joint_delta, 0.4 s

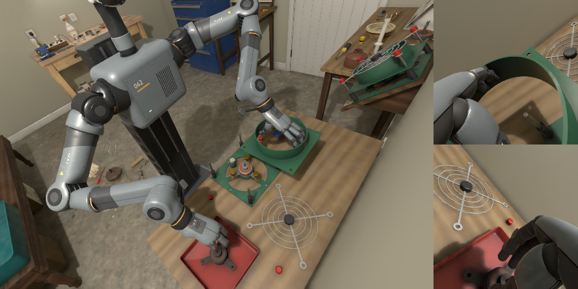R joints 4 57 -20 120 38 -61 28, 537 -286 93, 0 -1 -100, 98 21 0, 31, tips 17 23 123, 26 71 125, 6 71 124, -13 40 66. L joints 86 70 -107 124 36 -51 93, 561 126 143, 1 0 -100, -99 11 -1, 96, tips 17 27 113, 32 -130 106, 6 -131 107, -20 -128 106. Torso joints 658. Base. Camera 773 -376 731, -51 47 -72, 80 57 -20

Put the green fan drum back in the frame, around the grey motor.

R499500500501499501500499t500499500i500500500m500501500r500500500 L500409517574470371608500t508531465i500500501m500487490r497474473 B500500500
